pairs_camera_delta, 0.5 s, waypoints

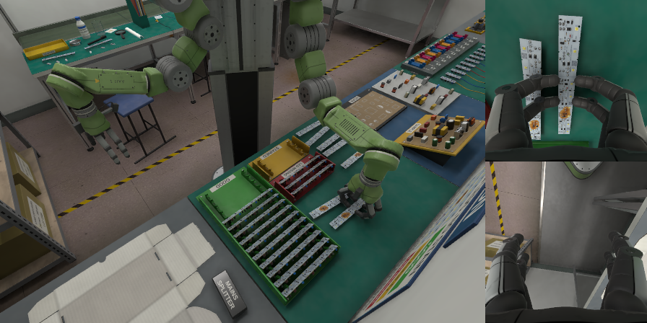R -453 -46 854, 4 67 74, 78 44 -44, 126, tips 18 -74 147, 18 74 147, -18 74 147, -18 -74 147. L 372 152 832, 5 67 74, 61 57 -56, 19, tips 18 18 130, 18 -17 130, -18 -17 130, -18 17 130. Base. Camera 736, -4 -67 -74

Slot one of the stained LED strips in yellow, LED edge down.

R: position x=+0 y=+0 z=+0 | L: position x=-16 y=-54 z=-50 rotation rx=-0.2 ry=+5.5 rz=+5.1 grip=-15 thumb thumb_x=+0 thumb_y=-2 thumb_z=-1 index index_x=+0 index_y=+4 index_z=-2 middle middle_x=+0 middle_y=+4 middle_z=-2 ring ring_x=+0 ring_y=-4 ring_z=-2 | base forward=+0 left=+0 turn_left=+0.0
